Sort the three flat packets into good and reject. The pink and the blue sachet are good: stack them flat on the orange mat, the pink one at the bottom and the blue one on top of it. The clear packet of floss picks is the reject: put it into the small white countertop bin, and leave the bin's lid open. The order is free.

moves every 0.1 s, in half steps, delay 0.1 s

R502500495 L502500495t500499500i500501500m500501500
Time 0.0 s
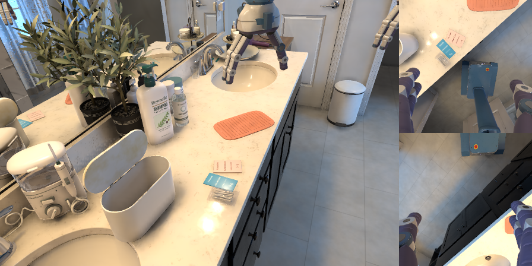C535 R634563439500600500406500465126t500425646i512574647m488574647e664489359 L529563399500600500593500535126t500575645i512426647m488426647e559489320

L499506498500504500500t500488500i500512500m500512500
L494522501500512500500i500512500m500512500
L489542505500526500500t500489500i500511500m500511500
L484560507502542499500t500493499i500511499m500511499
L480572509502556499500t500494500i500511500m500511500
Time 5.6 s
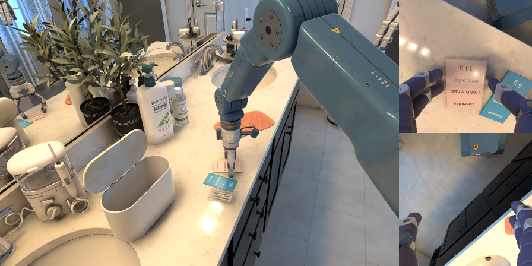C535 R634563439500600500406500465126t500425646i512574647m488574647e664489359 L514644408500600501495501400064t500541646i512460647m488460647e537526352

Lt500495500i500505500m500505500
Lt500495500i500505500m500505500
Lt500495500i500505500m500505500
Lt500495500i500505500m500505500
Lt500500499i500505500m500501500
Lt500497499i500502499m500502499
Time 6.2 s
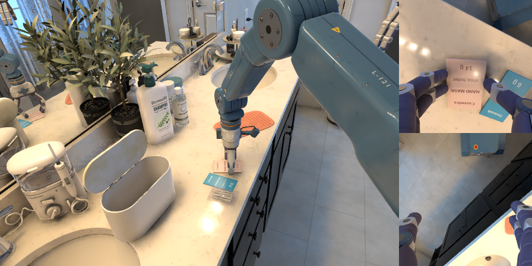C535 R634563439500600500406500465126t500425646i512574647m488574647e664489359 L514644408500600501495501400049t500534646i512468647m488468647e537525351

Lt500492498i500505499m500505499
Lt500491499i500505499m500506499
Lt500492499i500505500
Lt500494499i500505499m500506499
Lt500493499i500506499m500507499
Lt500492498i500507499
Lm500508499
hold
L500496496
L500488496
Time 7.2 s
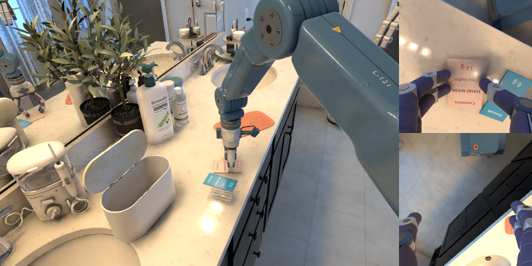C535 R634563439500600500406500465126t500425646i512574647m488574647e664489359 L514644409500600501495501400041t500528645i512471646m488471646e537525351

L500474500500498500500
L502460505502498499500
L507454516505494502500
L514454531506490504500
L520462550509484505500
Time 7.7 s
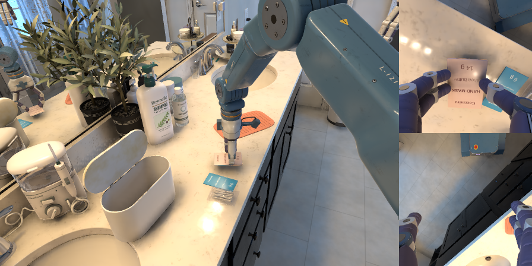C535 R634563439500600500406500465126t500425646i512574647m488574647e664489359 L515636411499600503499503400041t500528645i512471646m488471647e539521350

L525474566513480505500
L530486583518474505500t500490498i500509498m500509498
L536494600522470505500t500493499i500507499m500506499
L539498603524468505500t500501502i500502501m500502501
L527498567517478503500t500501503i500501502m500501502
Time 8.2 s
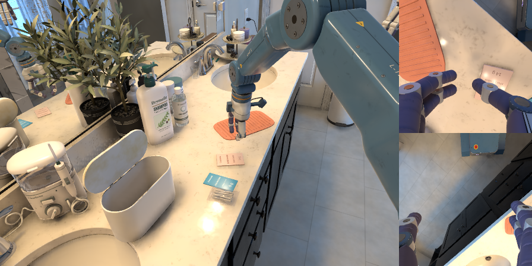C535 R634563439500600500406500465126t500425646i512574647m488574647e664489359 L521631431493599514517515403022t500518643i512479645m488480645e549525356

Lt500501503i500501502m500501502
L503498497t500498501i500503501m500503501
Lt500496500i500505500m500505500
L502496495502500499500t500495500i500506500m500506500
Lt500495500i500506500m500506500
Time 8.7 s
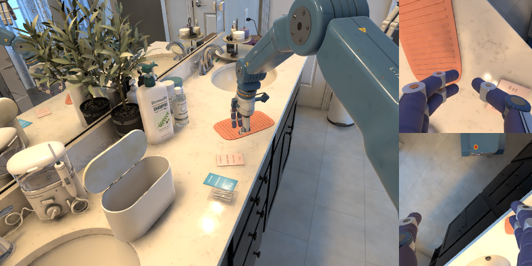C535 R634563439500600500406500465126t500425646i512574647m488574647e664489359 L524631440490597520526522406017t500517645i512483647m488484647e552528359

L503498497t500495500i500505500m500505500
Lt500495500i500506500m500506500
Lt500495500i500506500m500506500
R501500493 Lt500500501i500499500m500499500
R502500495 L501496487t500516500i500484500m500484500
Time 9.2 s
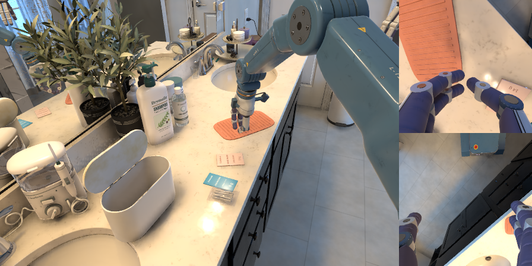C535 R634563439500600500406500465126t500425646i512574647m488574647e664489359 L524631440490597520526522406001t500510646i512491647m488492647e552528359

L497494477500502500500t500528500i500474500m500471500
L491494469497504499500t500525500m500475500
L488494464495506498500t500519499i500480499m500480499
L485496461493506499500
L484498459490508498500
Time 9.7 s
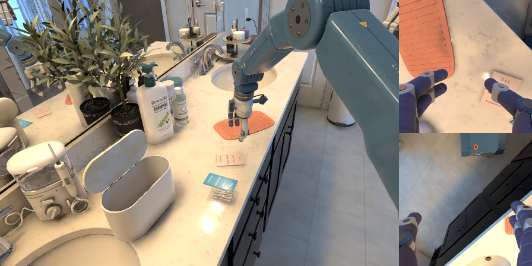C535 R634564439500600500406500465126t500425646i512574647m488574647e664489359 L521631434491598518524520405058t500539646i512464647m488463647e550525357

L485498461490510498500t500502500i500497500
L487498460489512496500m500499500
L487500462489512496500
L486502464489512496500
L488506468490510498500
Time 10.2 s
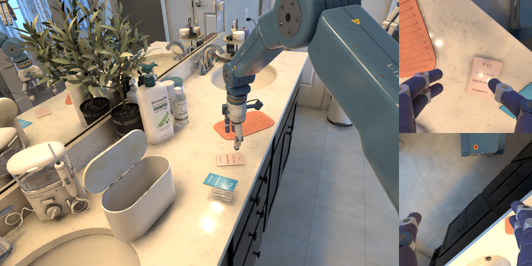C535 R634564439500600500406500465126t500425646i512574647m488574647e664489359 L517631425496599510515511402066t500542645i512459647m488459646e545523354

L490510474493508499500
L493512475493506499500
L495514478494506496500
L494514481495506498500
L495516485496506500500
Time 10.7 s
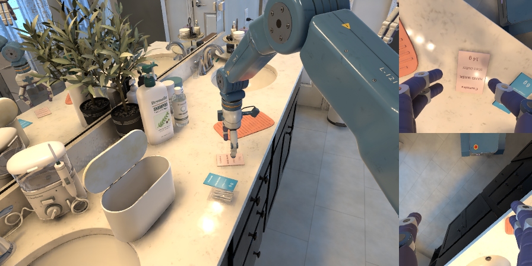C535 R634564439500600500406500465126t500425646i512574647m488574647e664489359 L515635419499600504508504400066t500542645i512459647m488459646e542524353

L498516486497504499500
L499518487497502499500
L499518492
L499516494
L499512494
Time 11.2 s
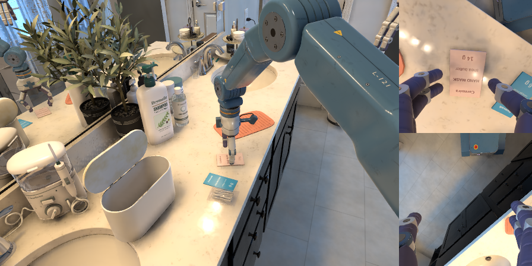C535 R634564439500600500406500465126t500425646i512574647m488574647e664489359 L514639417500600501505501400066t500542645i512459647m488459646e540528354

hold
hold
hold
L502498495500502500500
L503502497
L503506497500504500500
